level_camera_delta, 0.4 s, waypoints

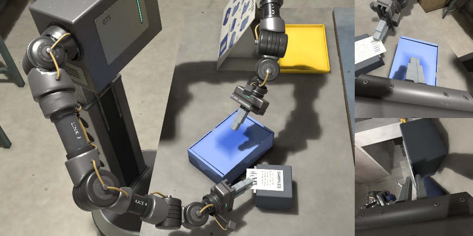R 94 1182 752, 81 14 57, -12 99 -8, 11. L 71 1091 916, -52 70 -48, -68 0 74, 0. Base. Camera 1259, -8 75 66, 99 11 0

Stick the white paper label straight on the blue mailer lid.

R500500500500500500489 L500500500
